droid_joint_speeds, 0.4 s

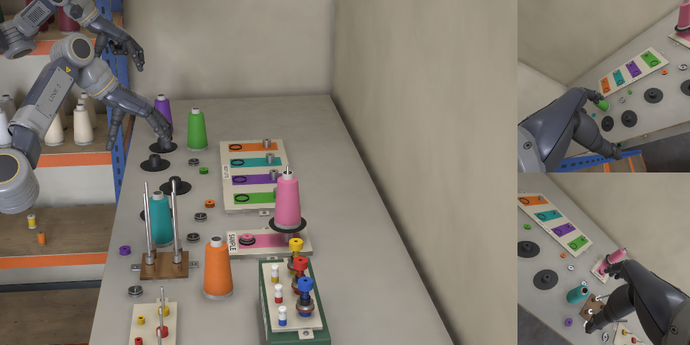R joints 43 70 -61 106 47 -98 44, 520 -181 1085, 0 0 -100, 100 0 0, 96, tips 15 -12 123, 21 106 124, 4 106 125, -13 107 122, -28 104 102. L joints 52 79 -58 106 60 -97 40, 507 232 1131, 0 0 -100, -100 0 0, 96, tips 15 11 123, 23 -106 124, 6 -105 125, -10 -41 67, -22 -39 60. Torso joints 619. Base. Camera 433 -1699 1693, 20 89 -41, 97 -23 -1

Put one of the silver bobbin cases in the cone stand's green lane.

[0.00, -0.01, -0.01, 0.01, -0.01, 0.00, 0.01, 0.00, 0.000, 0.000, 0.000, 0.000, 0.000, 0.000, 0.000, 0.000, 0.000, 0.000, 0.000, 0.000, 0.000, 0.000, 0.000, -0.48, 0.12, -0.13, 0.01, -0.12, -0.11, 0.50, 0.00, 0.000, 0.000, 0.000, 0.000, 0.000, 0.000, 0.000, 0.000, 0.000, 0.000, 0.000, 0.000, 0.000, 0.000, 0.000, 0.005, 0.000, 0.000, 0.000]
